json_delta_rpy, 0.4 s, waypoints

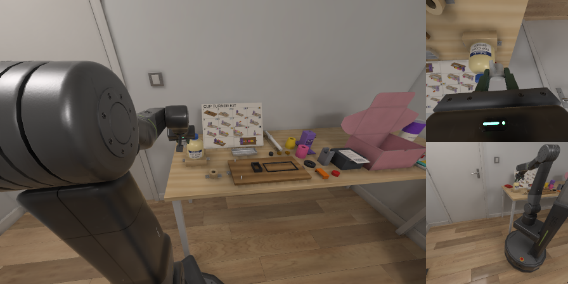R 476 -269 965, 56 -25 -79, 41 91 0, 32. Head -34 31. Camera -96 -51 1318, 71 -48 -51, -57 -82 0

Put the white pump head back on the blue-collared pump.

{"arm": {"position": {"x": 40.4, "y": -62.7, "z": 44.8}, "rotation": {"roll": -0.3, "pitch": -0.7, "yaw": -9.8}, "grip": 0.00}}
